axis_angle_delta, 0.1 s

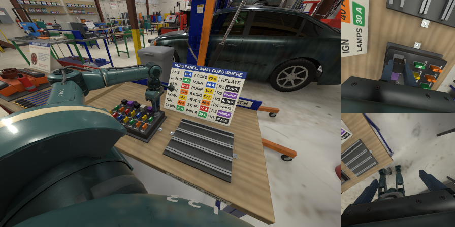R 393 -200 440, 0 0 -100, 0 -100 0, 110. L 417 470 95, 0 1 -100, -95 -32 0, 27. Base. Head 43 40. Camera 91 58 488, 56 52 -64, 68 -73 0

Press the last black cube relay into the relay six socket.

right position: 0.0 0.0 0.0
left position: 0.0 0.0 -1.0; rotation: 0.70 -0.66 0.28 0.1; gripper: 0.0
base: 0.0 0.0 0.0
head: -0.1 -0.1
